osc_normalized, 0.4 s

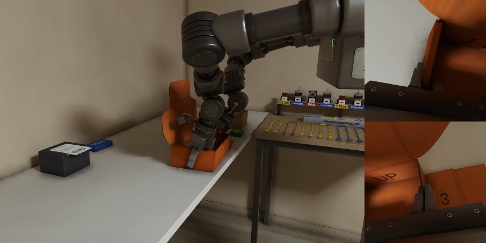R 527 -154 842, 62 -4 -78, -7 -100 0, 2. L 524 65 824, 34 -3 -94, -8 -100 1, 14. Base. Camera 285 958 1191, 28 -93 -23, -96 -29 0

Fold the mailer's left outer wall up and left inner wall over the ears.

[0.000, 0.000, 0.000, 0.000, 0.000, 0.000, 1.00, -0.001, 0.004, -0.031, -0.008, 0.005, 0.000, 0.89, 0.000, 0.000, 0.000]
